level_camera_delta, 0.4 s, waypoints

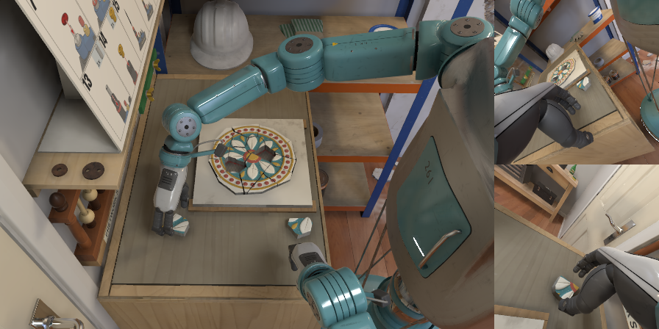R -148 783 466, 0 100 0, -36 0 -93, 59, tips 15 10 124, 21 83 125, 4 83 125. L 122 755 310, 0 100 0, 22 0 -98, 50, tips 15 -14 125, 21 -79 126, 4 -79 125. Base. Camera 842, 1 79 62, 100 -1 0

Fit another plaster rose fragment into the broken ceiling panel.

R498515501500500500489t500506500i500495500m501495500 L500500500500500500501t500500500i500499500m500500500 B500500500
